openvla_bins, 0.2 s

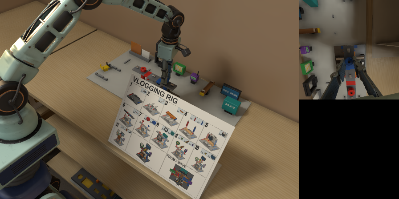R 71 -97 1195, -4 72 70, -43 62 -66, 25. Base. Camera 912, 5 -73 -69

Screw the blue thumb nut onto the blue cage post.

129 128 128 125 194 191 2 128 128 128
